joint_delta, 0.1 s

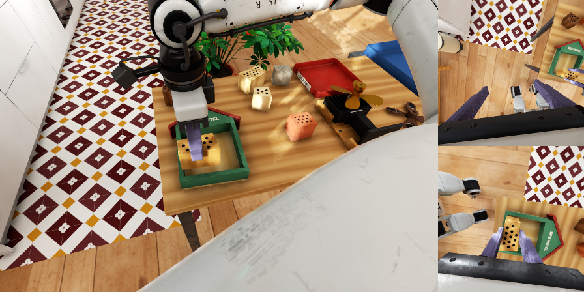R joints 105 42 -103 114 -81 84 1, 403 -161 898, 0 -1 -100, 94 -35 0, 44. L joints 127 30 -100 83 -60 103 -127, 461 158 1112, 0 0 -100, 0 -100 0, 128. Torso joints 306. Base. Head -34 52. Camera 132 -42 1267, 51 -34 -79, -56 -83 0

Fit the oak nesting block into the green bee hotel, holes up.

R500501501495501502494490 B500500500
